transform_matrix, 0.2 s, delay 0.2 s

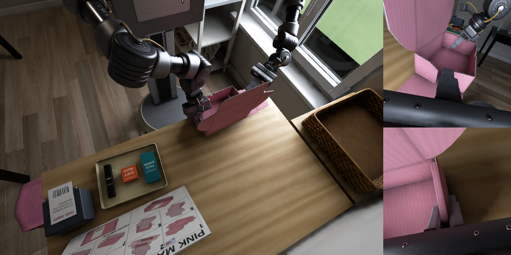R 499 0 25, 46 2 -89, 4 -100 0, 9. L 449 271 88, 28 -92 -27, -95 -30 1, 0. Base. Camera 796 -209 720, -38 22 -90, 42 91 4
right matrix: 0.888 0.044 0.458 0.499 0.041 -0.999 0.017 0.000 0.459 0.003 -0.889 0.025; gripper: 0.009
left matrix: 0.091 -0.955 0.284 0.449 -0.250 -0.298 -0.921 0.271 0.964 0.013 -0.266 0.088; gripper: 0.000
base: 0.000 0.000 0.000

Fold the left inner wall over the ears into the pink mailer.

right matrix: 0.888 0.044 0.458 0.500 0.041 -0.999 0.017 0.000 0.459 0.003 -0.889 0.017; gripper: 0.000
left matrix: 0.198 -0.851 0.487 0.402 -0.299 -0.525 -0.797 0.322 0.933 0.012 -0.359 0.057
